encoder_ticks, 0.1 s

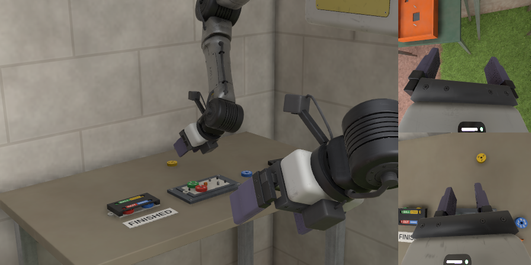R joints 14 71 -86 115 -5 -92 -28, 211 -498 98, 28 -73 -62, -93 -36 0, 40. L joints -6 22 15 121 69 -90 98, 395 281 263, 35 -68 -65, -92 -12 -37, 94. Torso joints 615. Base. Camera 728 868 566, -36 -89 -28, -92 38 -3
2211,2851,1068,3358,1987,1002,1728,40,1981,2293,2218,3424,2830,1019,3167,94,615,0,0,2048

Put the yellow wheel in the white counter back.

2200,2887,1039,3349,1886,1072,1708,40,1980,2293,2217,3425,2830,1019,3167,94,615,0,0,2048
